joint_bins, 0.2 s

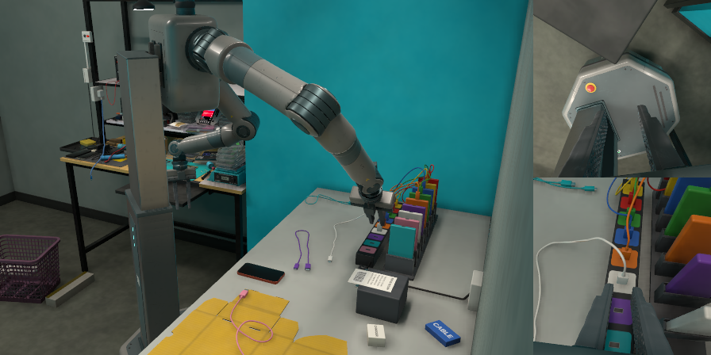R joints 46 75 -91 95 112 -12 -50, 529 -460 919, 49 40 -77, 64 -77 0, 24. L joints 40 -11 143 112 152 81 124, 85 328 736, -4 -23 -97, 99 -16 0, 40. Torso joints 938. Base. Camera -392 -1644 1605, 38 86 -35, 91 -41 0

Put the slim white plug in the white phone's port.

151 132 113 137 76 108 185 47 128 128 128 128 127 128 128 80 128 128 128 128
